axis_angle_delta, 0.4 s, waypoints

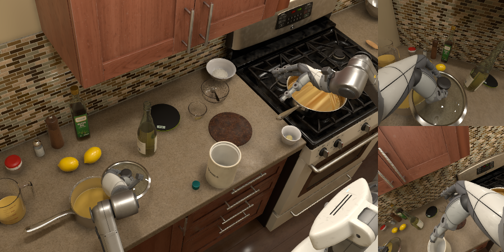R 580 -300 501, 41 67 -61, 83 -55 -5, 104, tips 9 -10 133, 25 112 135, 7 113 135, -11 113 131. L 721 214 177, 32 -63 -71, -89 -46 0, 15, tips 15 -29 133, 17 -72 134, 7 -48 68, -11 -46 60. Camera -25 577 1457, 49 -41 -77, -56 -82 8

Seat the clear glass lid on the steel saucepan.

right position: 0.0 0.0 0.0; rotation: -0.37 -0.89 -0.25 0.1
left position: 1.8 9.2 -0.8; rotation: -0.05 -0.04 1.00 4.7; gripper: 0.0; thumb: 0.4 -3.6 -1.5; index: 0.6 3.5 -1.6; middle: 0.0 0.0 0.0; ring: 0.0 0.1 0.0
